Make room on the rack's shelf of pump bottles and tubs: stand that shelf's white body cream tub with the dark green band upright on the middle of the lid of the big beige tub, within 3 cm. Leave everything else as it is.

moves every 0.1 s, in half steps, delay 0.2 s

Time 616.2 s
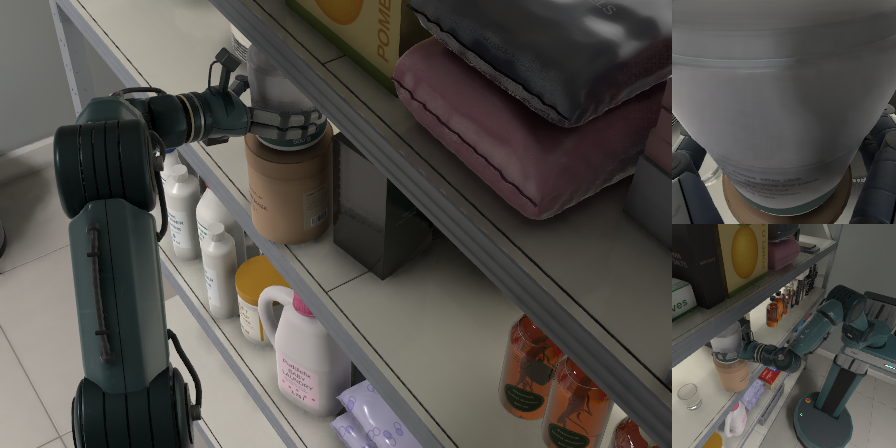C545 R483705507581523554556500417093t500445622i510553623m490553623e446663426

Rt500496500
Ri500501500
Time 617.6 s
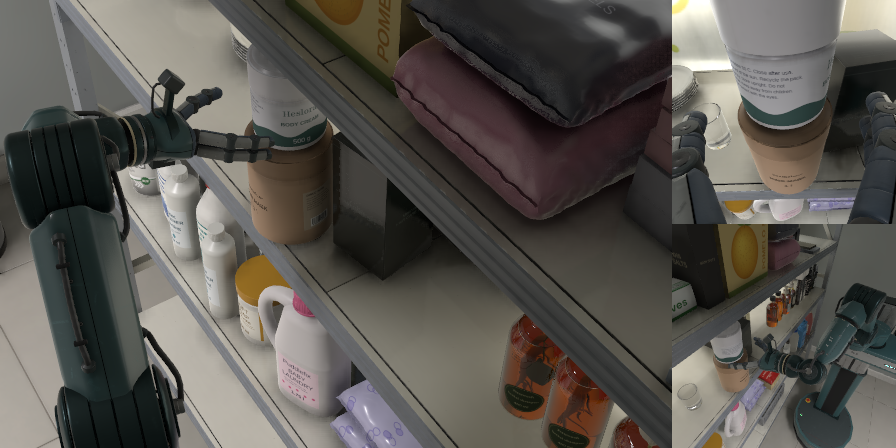C545 R468705496580523555556500417106t500436622i510563623m490563623e436658420

R476500480
R490498489
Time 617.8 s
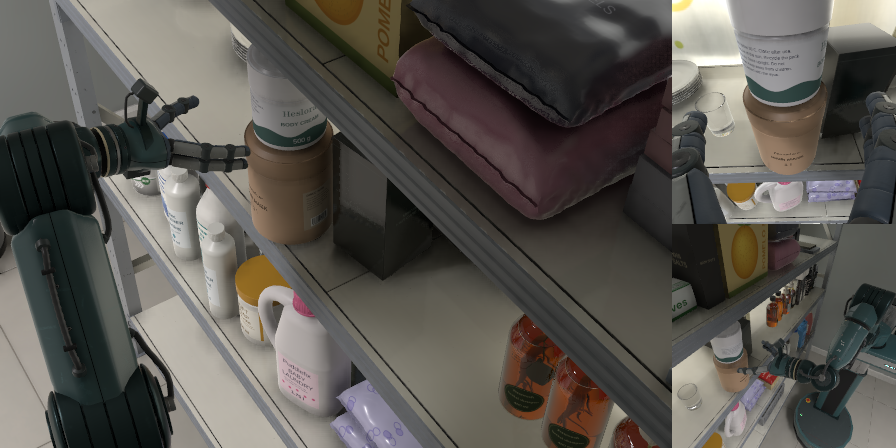C545 R460705491580523555556500417106t500436622i510563623m490563623e433657417

hold
hold
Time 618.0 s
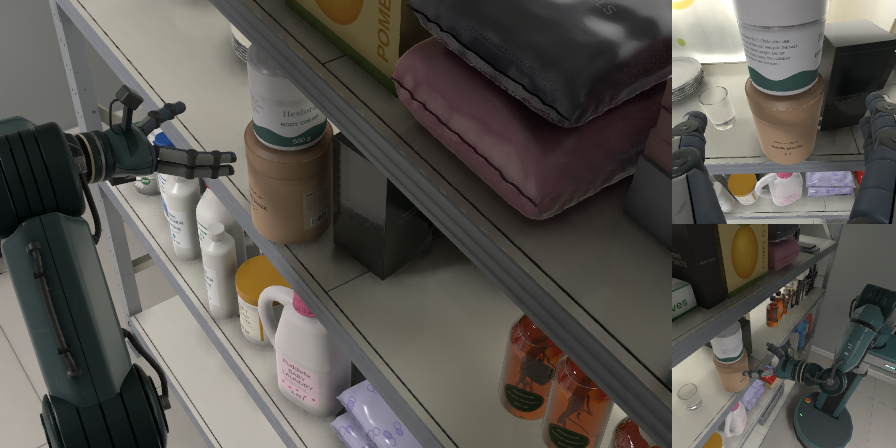C545 R456705488580523555556500417106t500436622i510563623m490563623e431657416

hold
R503500499
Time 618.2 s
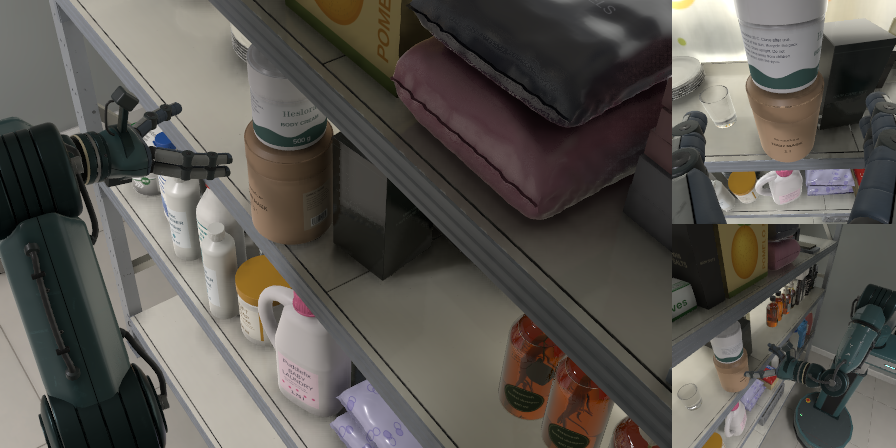C545 R456705488580523555556500417106t500436622i510563623m490563623e431657416

hold
hold
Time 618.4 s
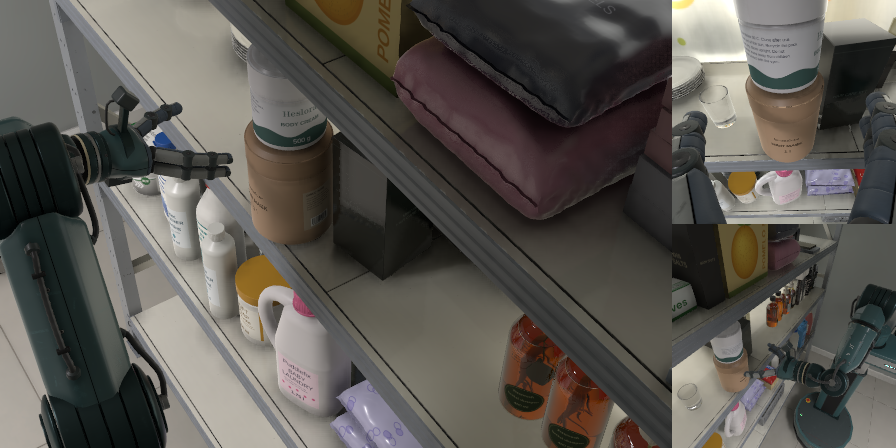C545 R456705488580523555556500417106t500436622i510563623m490563623e431657416

hold
hold
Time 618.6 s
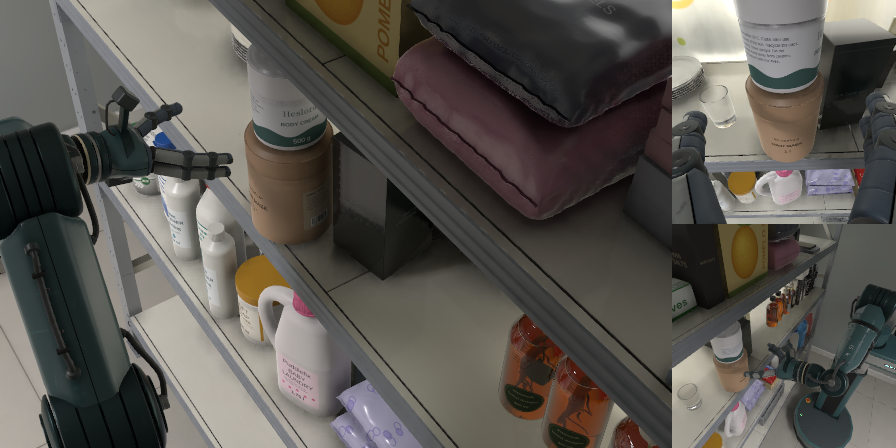C545 R456705488580523555556500417106t500436622i510563623m490563623e431657416

hold
hold
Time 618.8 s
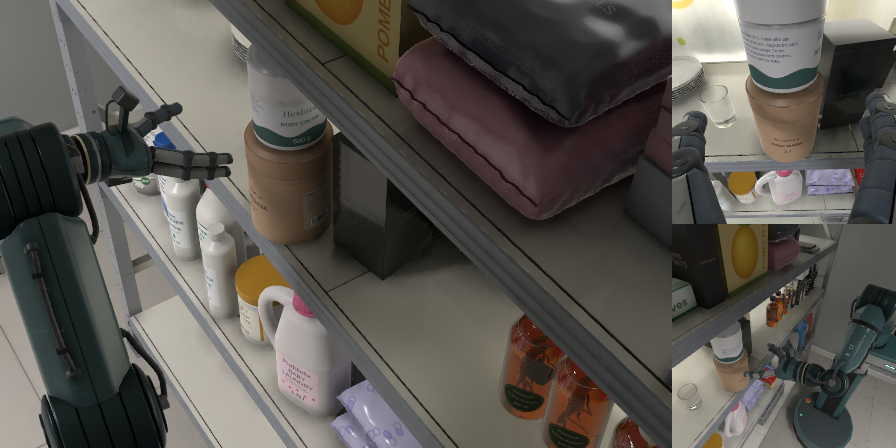C545 R456705488580523555556500417106t500436622i510563623m490563623e431657416

done
